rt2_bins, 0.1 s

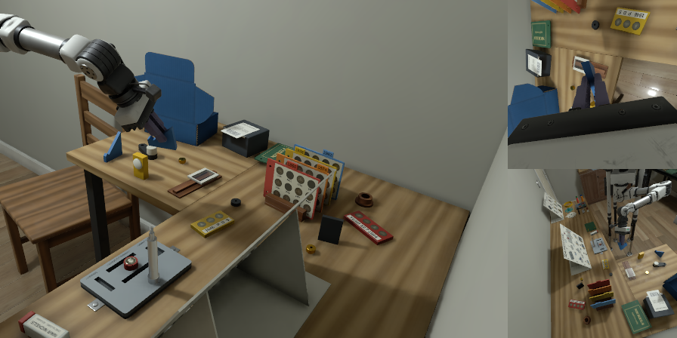R 769 104 203, 56 10 -82, -48 -77 -43, 9. Base. Camera 619 -782 606, 36 80 -48, 93 -36 9

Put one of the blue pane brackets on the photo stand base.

0 128 128 128 128 128 128 255 119 120 132
